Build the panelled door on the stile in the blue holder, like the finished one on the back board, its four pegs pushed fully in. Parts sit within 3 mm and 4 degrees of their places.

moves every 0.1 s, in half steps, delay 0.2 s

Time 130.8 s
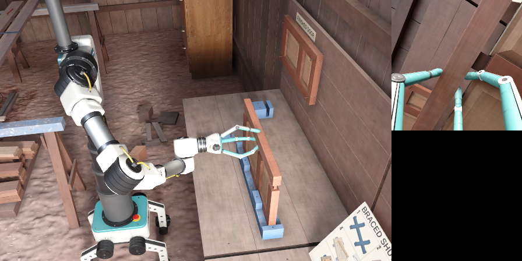C538 R548732531600499509501600501042t500461699i520513697m486512697e434696454

hold
hold
R497496501t500518496i501490499m500488498
Rt500506499i501497500m500496500
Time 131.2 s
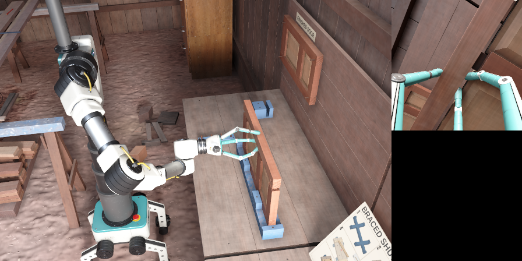C538 R548733531600499509501600501042t500461699i519513697m485512697e434696454

Rt500499500i501500500m499500500
Rt500498500i502500500m499500500
Rt500498500i503499500m498499500
Rt500498500i503499500m497499500
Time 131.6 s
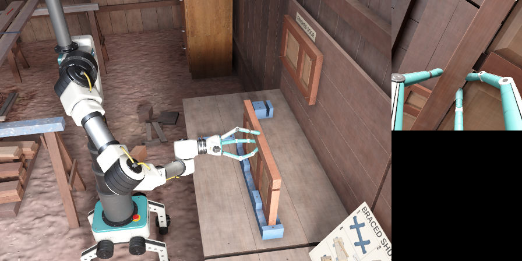C538 R548733530600499509501600501045t500459699i520516698m485515698e434696454

Rt500499500
Rt500501500m498498500
R497496503t500503500i502497500m498497500
R494492504499500508500t500504500i503497500
R491490507498500516500t500505500i503496500m498496500
R488488509496500522500e499472485
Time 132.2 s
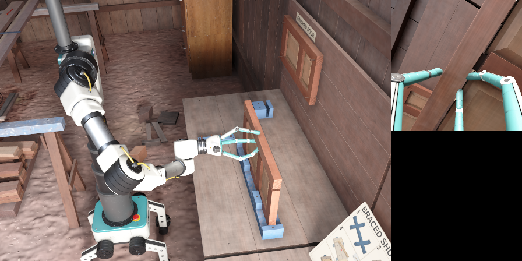C538 R548733530600499509500600501047t500460699i521516698m483516698e434696454

R488490510496500524500t500504500
R488492509496500524500t500504500i500495499m499495499
R489496507498500523500t500504500
R490502505498500518500t500505500i499494499m499494499
